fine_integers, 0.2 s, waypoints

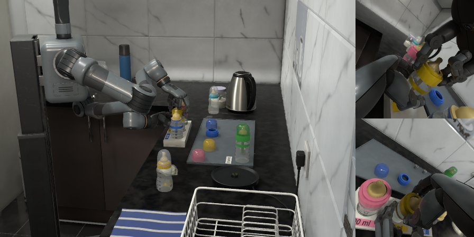R 526 -53 121, 2 1 -100, 81 -59 1, 48, tips 18 11 124, 26 76 125, 6 74 125, -14 43 56. L 524 -48 66, 90 -34 -26, -36 -93 0, 48, tips 17 -12 123, 26 -76 124, 6 -77 124, -14 -43 57. Base. Camera 139 -1927 727, 19 93 -32, 98 -20 -1
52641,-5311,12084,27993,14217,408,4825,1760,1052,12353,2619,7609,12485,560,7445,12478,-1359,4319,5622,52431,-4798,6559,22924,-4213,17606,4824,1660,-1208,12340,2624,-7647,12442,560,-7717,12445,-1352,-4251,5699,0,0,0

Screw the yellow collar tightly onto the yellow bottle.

52541,-5120,12020,28022,14295,327,3360,2318,5494,11038,2407,5079,11783,560,5143,11676,-1349,4324,5614,52596,-4953,6489,22941,-4277,17605,3338,2038,-5630,10986,2426,-5418,11894,560,-5603,11787,-1328,-4172,5743,6,0,1
